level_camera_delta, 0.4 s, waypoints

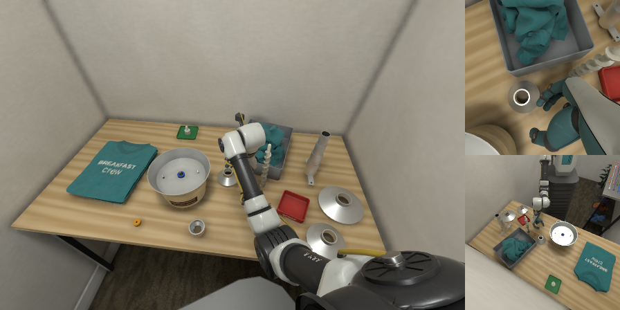R 1 596 520, -64 77 4, 71 57 41, 37, tips 14 21 124, 23 72 125, 6 73 125, -10 40 66, -21 39 60. Base. Head -23 46. Camera 750, 0 72 70, 100 0 0

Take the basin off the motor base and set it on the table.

R471487549507493498500t500500500i500501500m500500500r500500500l500500500 B500500500 E505500
